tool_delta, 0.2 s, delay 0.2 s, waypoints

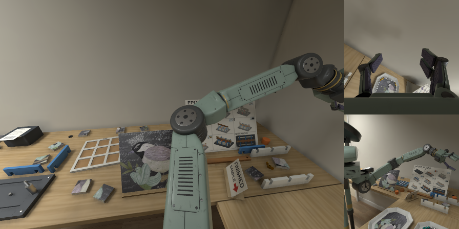R 595 144 341, 91 36 -19, 21 -80 -56, 93. Base. Camera 526, 0 47 88, 100 0 0

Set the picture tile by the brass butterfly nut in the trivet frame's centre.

R487447505529500500483 B500500500
